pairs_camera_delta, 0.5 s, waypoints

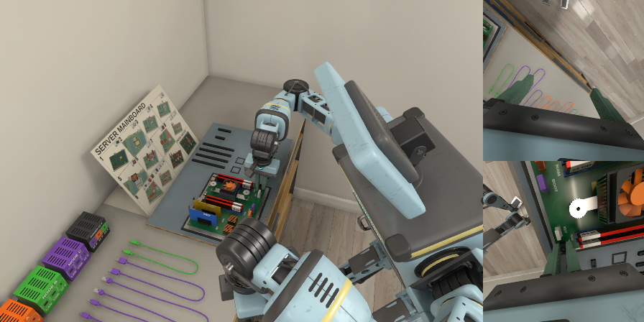R 69 86 1199, -1 72 69, -94 -23 23, 11. L 7 281 643, 0 72 69, 18 68 -71, 110. Base. Camera 947, 0 -72 -69

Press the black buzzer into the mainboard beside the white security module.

R: position x=+0 y=+5 z=+4 rotation rx=+0.1 ry=-0.1 rz=+0.1 grip=-11 | L: position x=+0 y=+0 z=+0 | base forward=+0 left=+0 turn_left=+0.0
